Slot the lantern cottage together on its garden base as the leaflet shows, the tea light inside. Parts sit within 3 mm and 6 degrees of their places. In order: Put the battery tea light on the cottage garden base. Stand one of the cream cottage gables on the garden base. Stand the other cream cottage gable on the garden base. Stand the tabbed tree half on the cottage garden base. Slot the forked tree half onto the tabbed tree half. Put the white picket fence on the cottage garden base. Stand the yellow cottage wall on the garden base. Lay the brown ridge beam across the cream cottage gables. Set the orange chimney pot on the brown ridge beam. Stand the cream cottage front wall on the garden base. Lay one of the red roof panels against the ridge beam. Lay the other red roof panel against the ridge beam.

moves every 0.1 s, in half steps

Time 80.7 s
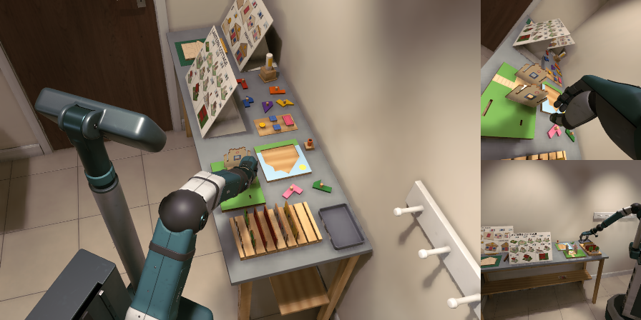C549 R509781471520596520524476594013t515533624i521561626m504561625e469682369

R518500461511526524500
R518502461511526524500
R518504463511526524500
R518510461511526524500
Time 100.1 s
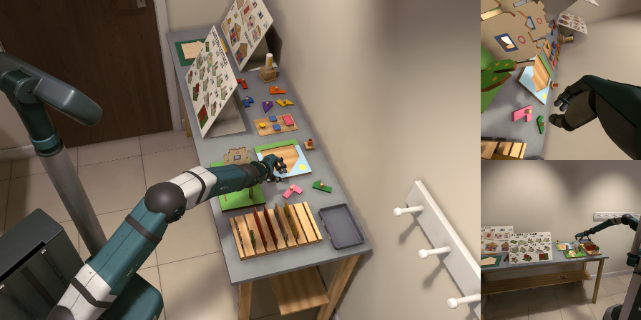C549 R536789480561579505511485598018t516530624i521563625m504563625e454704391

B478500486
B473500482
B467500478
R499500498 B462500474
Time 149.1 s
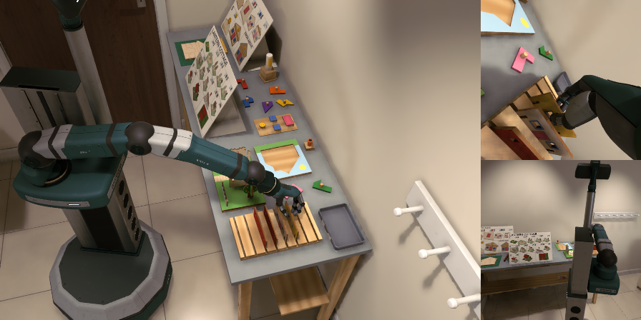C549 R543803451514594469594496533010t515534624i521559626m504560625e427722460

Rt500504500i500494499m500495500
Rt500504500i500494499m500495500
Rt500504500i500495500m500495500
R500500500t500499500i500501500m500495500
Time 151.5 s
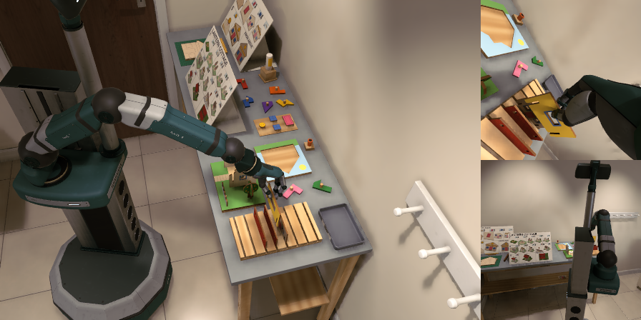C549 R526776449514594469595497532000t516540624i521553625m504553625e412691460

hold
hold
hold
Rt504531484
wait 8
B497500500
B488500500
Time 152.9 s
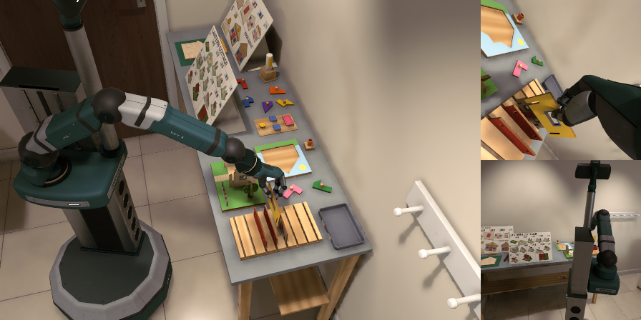C549 R526776449514594469595497532000t516540624i521553625m504553625e412691460

B474500501
B461500505
B450499508
B442499508
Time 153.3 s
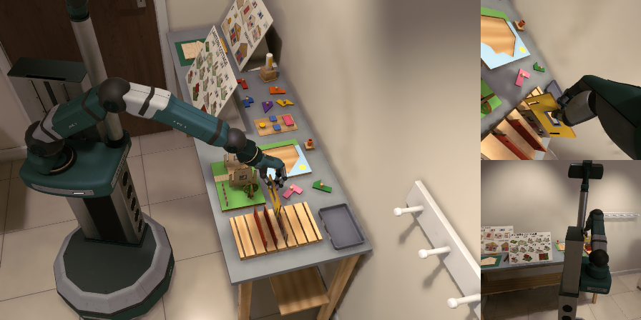C549 R528776462513594468595497531000t516540624i521553625m504553625e413691474

B437499506
B435498505
B436498504
B441498502
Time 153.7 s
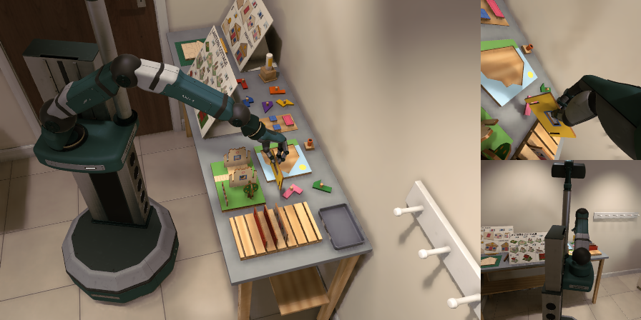C549 R531775490514594468595497532000t516540624i521553625m504553625e417691501

B448498500
B458498500
B470499498
B484499497
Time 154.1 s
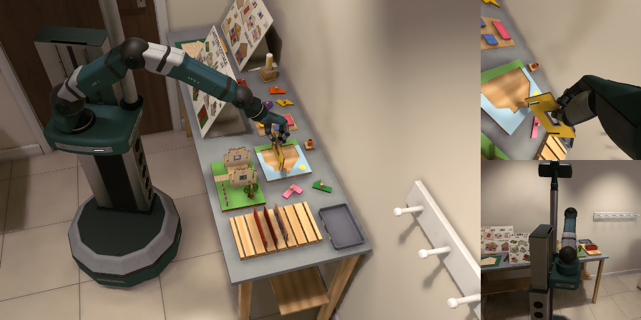C549 R533775509514594468595497532000t516540624i521553625m504553625e419691519

hold
hold
hold
hold
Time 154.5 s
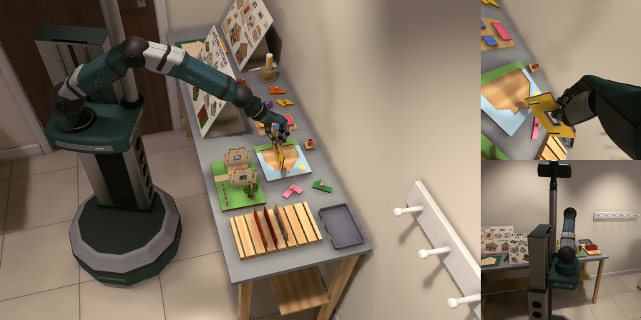C549 R533776509514594468595497532000t516540624i521553625m504553625e419691520

hold
hold
R486498501 B500500500
R470496501
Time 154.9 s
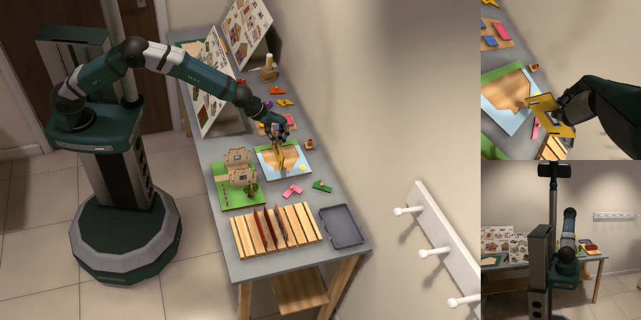C549 R532776509514594468595497532000t516540624i521553625m504553625e418690520

R448494500500500498500
R430494501500502496500
R416494502
R414496502500502498500
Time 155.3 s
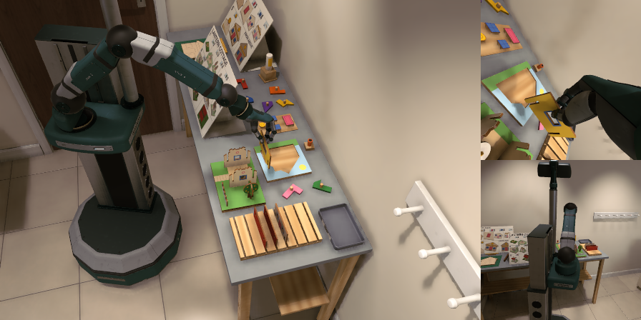C549 R519774510516594468595494531000t516540624i521553625m504553625e409680521

R430506501
R452516500500502500500
R474522499
R490518498
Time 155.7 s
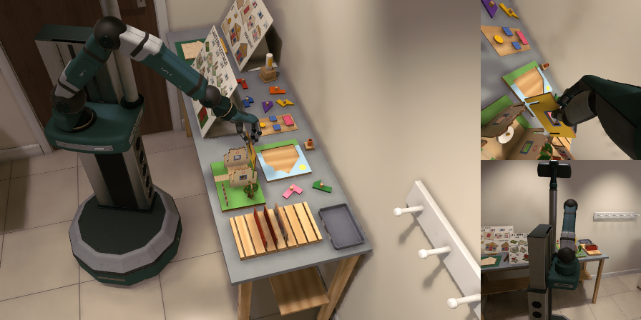C549 R508777510517593468595493530000t516540624i521553625m504553625e403675521

R498512498
hold
hold
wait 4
R500500500
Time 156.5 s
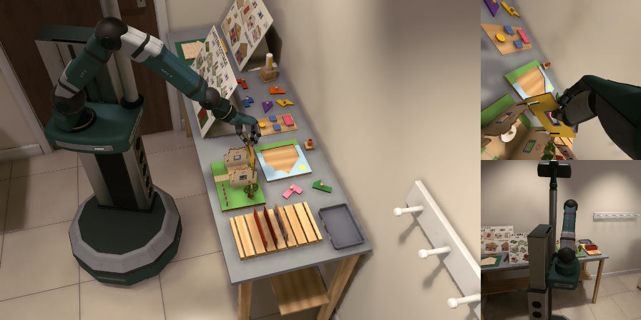C549 R508778510516593468595494530000t516540624i521553625m504553625e404675521

R500504500500500498500
R500506500
R500506500
R500506500
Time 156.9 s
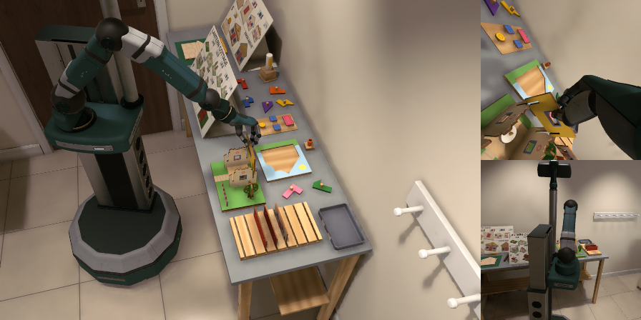C549 R508779510517593468595493530000t516540624i521553625m504553625e404676521

R500508500
R500508500
R500508500
R500506500
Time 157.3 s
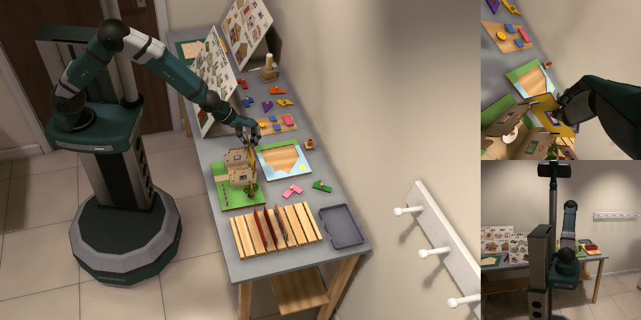C549 R508781510517593468595493530000t516540624i521553625m504553625e405677521

R498506500
R498508500
R500510500
R500510500
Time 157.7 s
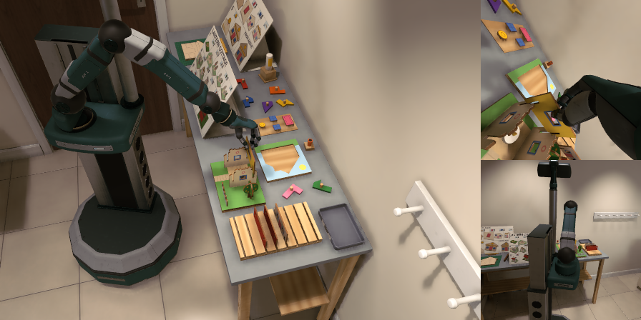C549 R508783510517593468595493530000t516540624i521553625m504553625e406677521

R500510500
R498510500
R500510500
R500510500
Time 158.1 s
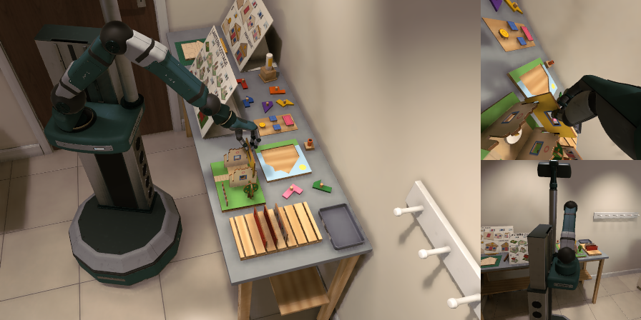C549 R508785510517593468595493530000t516540624i521553625m504553625e407678521

R500512500
R500512500
R500510500
R500510500
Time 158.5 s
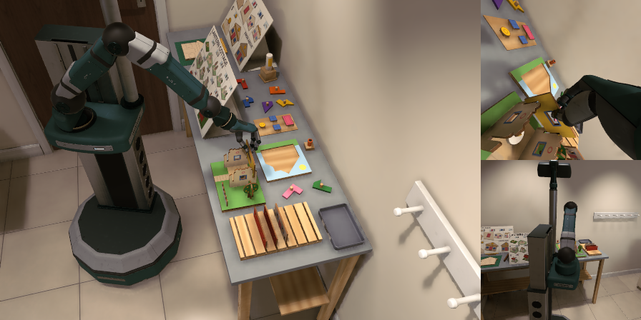C549 R508788510517593468595493530000t516540624i521553625m504553625e408679521

R498510500
R498508500
hold
hold
R500500500
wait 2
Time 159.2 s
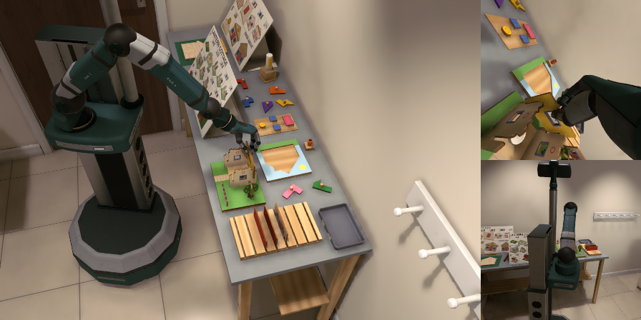C549 R508789510517593468595493530000t516540624i521553625m504553625e409680521

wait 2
R500500500
R498502500
R498506500
R498506500
R500506500
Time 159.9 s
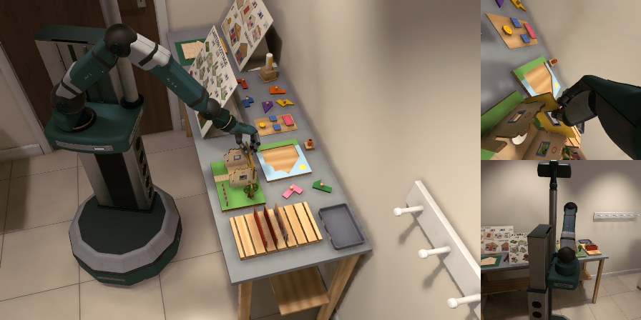C549 R508790510517593468595493530000t516540624i521553625m504553625e409680521

R500506500
R500506500
R500508500
R500508500
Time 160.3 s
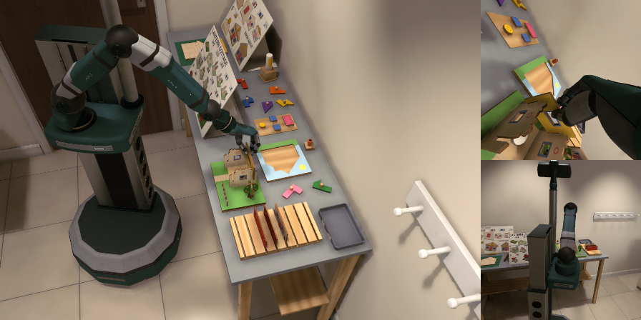C549 R508792510517593468595493530000t516540624i521553625m504553625e410681521

R498508500
R498510500
R500512500
R500512500
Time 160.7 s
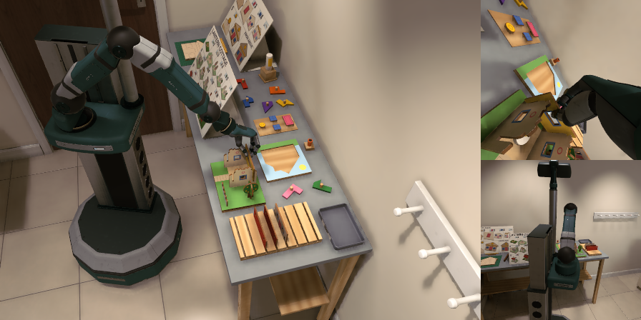C549 R508794510517593468595493530000t516540624i521553625m504553625e411682520

R500510500
R498510500
R500512500
R500512500
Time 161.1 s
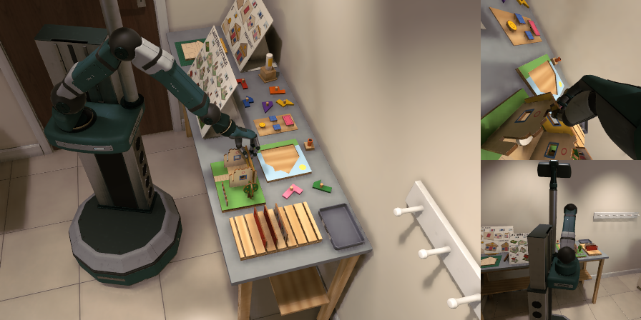C549 R508796510517593468595493530000t516540624i521553625m504553625e413684520

R500512500
R498510500
R498510500
R500512500
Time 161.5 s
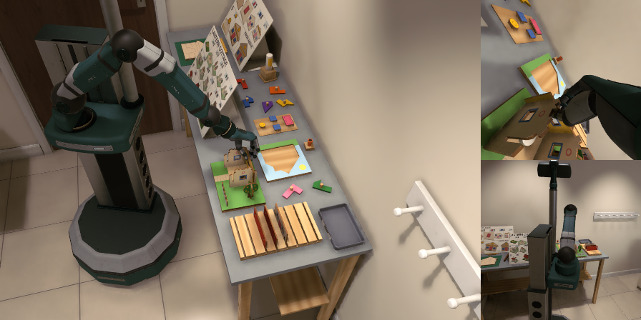C549 R508799510517593468595493530000t516540624i521553625m504553625e414685520

R500512500
R500510500
hold
hold
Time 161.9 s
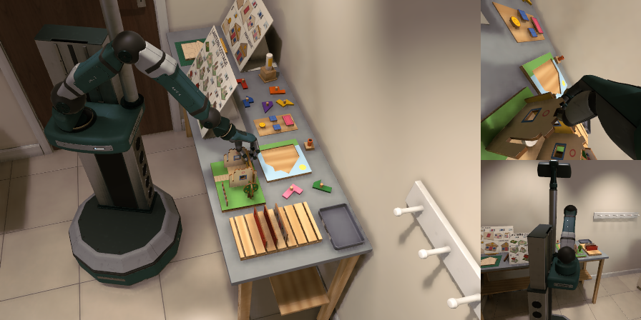C549 R508800510517593468595493530000t516540624i521553625m504553625e415686520

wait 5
Rt503516494i499488495m501495498
Rt501500500i500499500m500499500
Rt500498500i500502500m500502500
Rt500496500i500504500m500504500
Rt500495500i500506500m500506500
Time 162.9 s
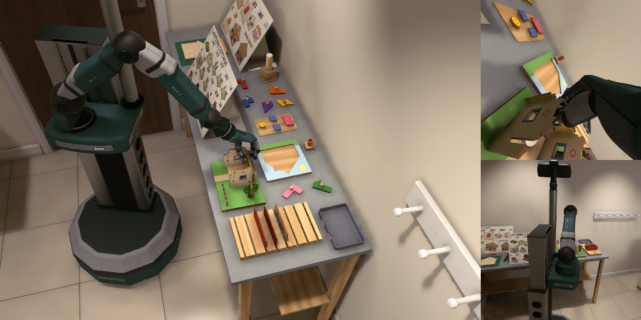C549 R508801510517593468595493530004t516537624i521556625m504556625e415686520

Rt499495500i500506500m500506500
Rt499498500i500503500m500503500
hold
hold
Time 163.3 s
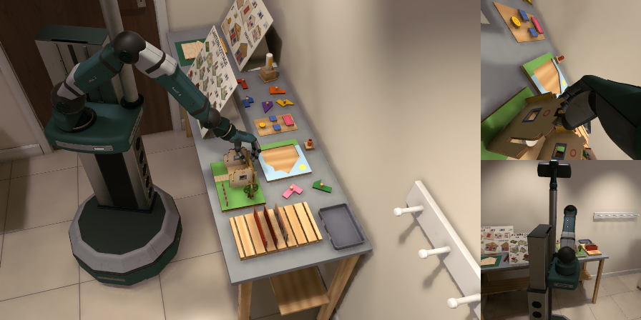C549 R508801510517593468595493530013t515533624i521561625m504561625e415686520

hold
R500490500
R498474500
R494454502
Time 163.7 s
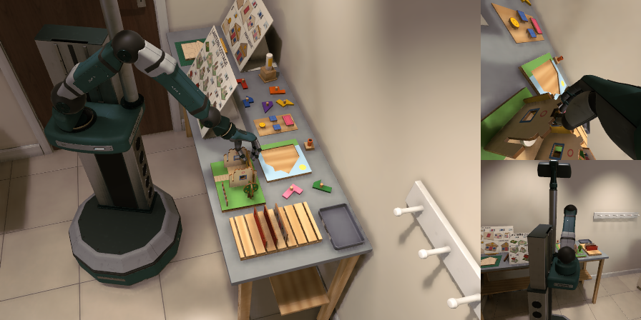C549 R508798510517593468595493530013t515533624i521561625m504561625e414685520

R488436505498498500500
R480420507498496500500
R470408511496494500500
R459406516496492502500
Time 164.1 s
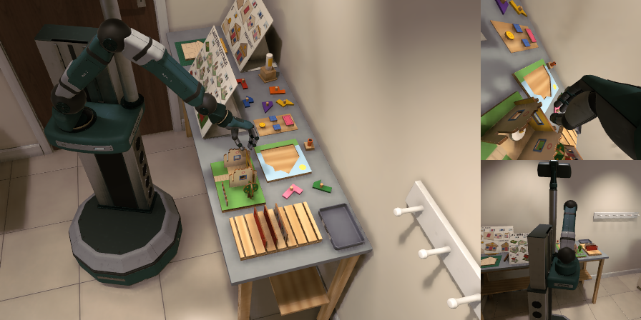C549 R504783511518593467594493533013t515533624i521561625m504561625e403675522

R449408518494492502500
R433426523492488502500
R415456532490484500500
R404482536488482503500
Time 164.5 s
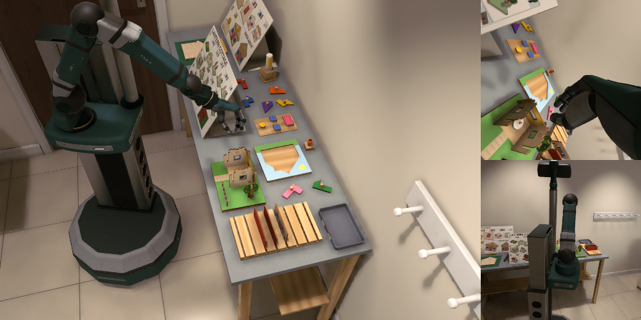C549 R491768516521591464591495541013t515533624i521561625m504561625e386664524

R402496536488480503500
R413502532488482503500
R427502527492484502500
R447502520494488502500
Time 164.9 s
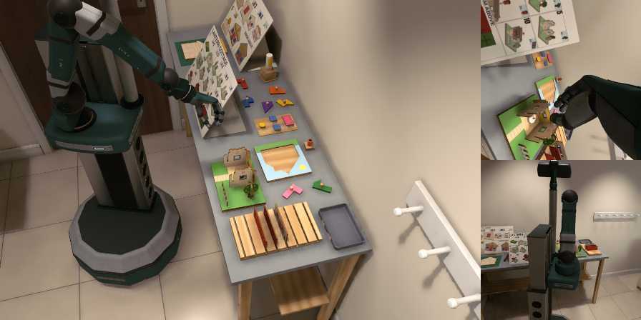C549 R473767522525588459585500552013t515533624i521561625m504561625e372659526

R465502514496492500500
R482502507
hold
R498500502500500502500
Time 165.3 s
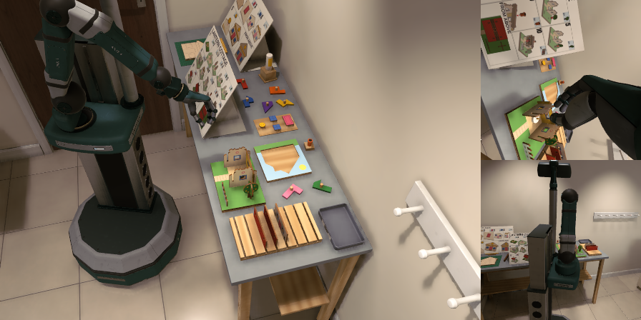C549 R468767524527587459583501555013t515533624i521561625m504561625e368659527

hold
hold
B500500503
B500500512
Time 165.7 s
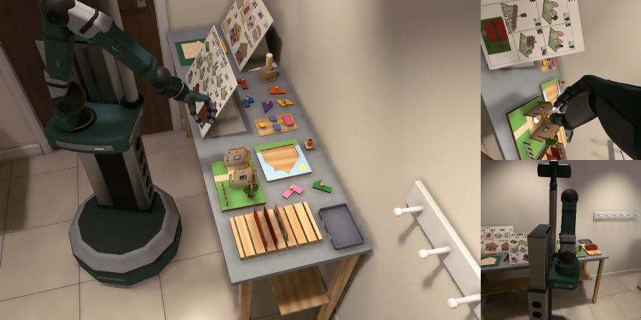C549 R468767525526587459583501556013t515533624i521561625m504561625e368658527

B500500526
R500500502 B500500540
B500500552
R500498502 B500500562
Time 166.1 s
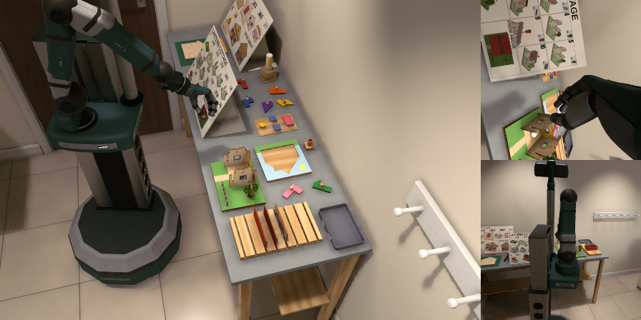C549 R469767537530587462577501564013t515533624i521561625m504561625e370659529

B500500571
R500500502 B500500576
B500500578
B500500579
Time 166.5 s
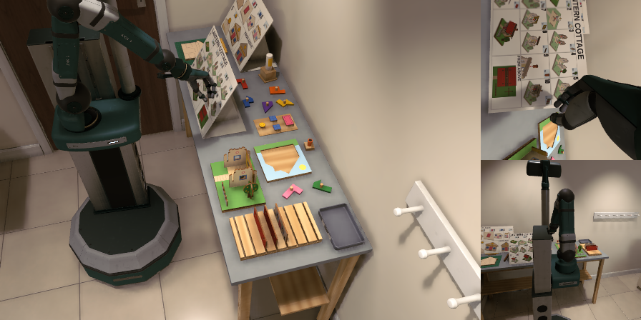C549 R468767562538587469562501579013t515533624i521561625m504561625e372659533

B500500577
B500500572
B500500564
B500500554
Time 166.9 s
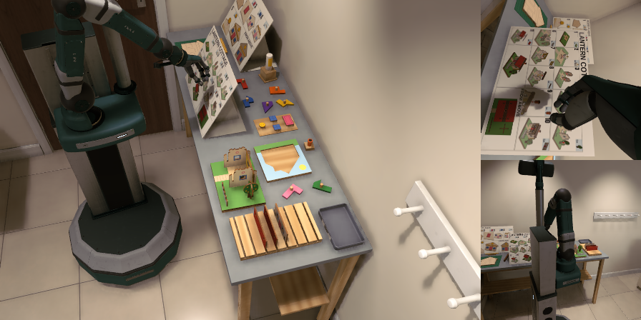C549 R461767585543587478544501590013t515533624i521561625m504561625e373659537

B500500542
B500500529
R501500498 B500500515
B497500504
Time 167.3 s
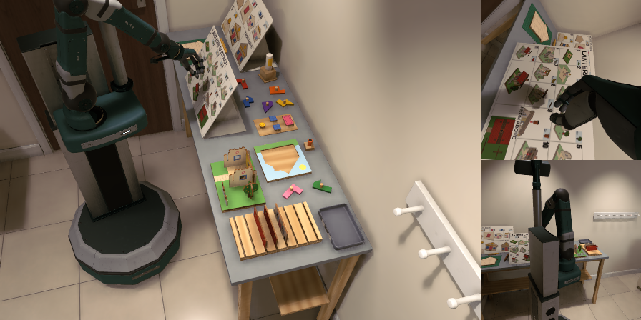C549 R456767595545587482535501594013t515533624i521561625m504561625e374659539

R501498498 B489500499
B477500497
B465500496
B454500495
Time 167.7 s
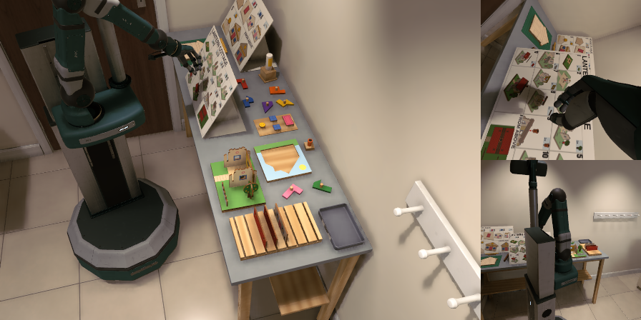C549 R453767602545587482536501593013t515533624i521561625m504561625e370658546

B445500494
B439500493
B434501493
B431501493
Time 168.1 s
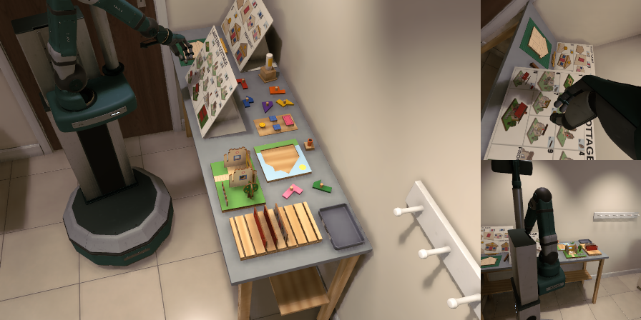C549 R442767621545587481537501593013t515533624i521561625m504561625e358658567

B430501494
B432500495
B437500495
B444500494
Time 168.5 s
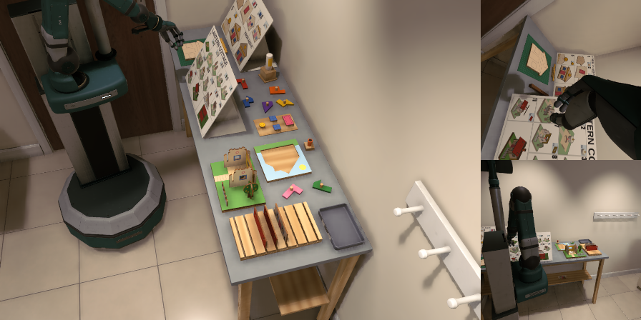C549 R430767645545587480539501592013t515533624i521561625m504561625e345658592

B452500494
B461500496
B472500497
B484500498
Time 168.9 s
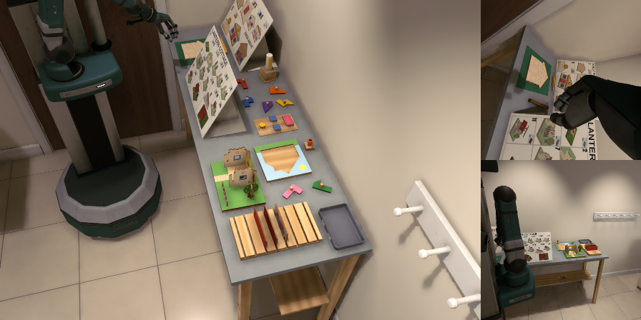C549 R423767659544587479540501592013t515533624i521561625m504561625e337658606

hold
hold
hold
hold
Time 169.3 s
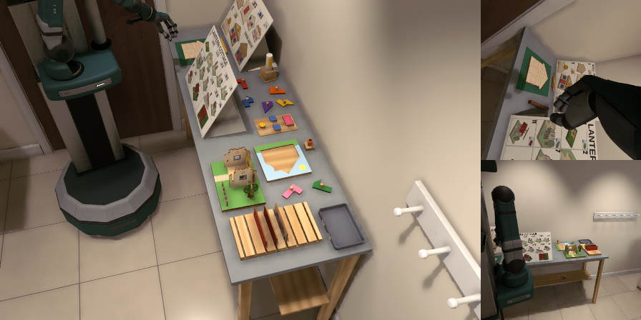C549 R422767659544587479540501591013t515533624i521561625m504561625e337658608

R508508509497496498500t500495500i500505500m500506500
R521520519495492497500t500493500i500506500m500507500
R540536535491486492500
R552546546488480489500
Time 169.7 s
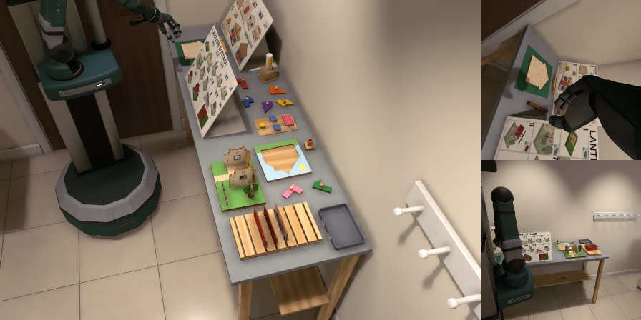C549 R427771663548585479535504594024t515527624i521566625m504567625e343660612

R560554556486478488500i500501500
R564560558485478487500
R564566549485482489500
R562570536491488492500
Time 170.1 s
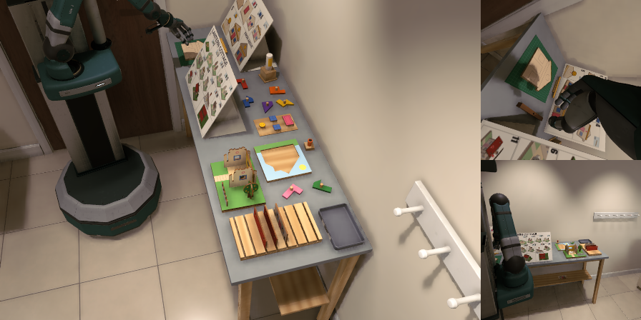C549 R440783674557579478522512597026t515526624i521567625m504568625e359670624

R559572518494496494500
R554574503498502496500
R548572497501504498500
R541568493501506498500
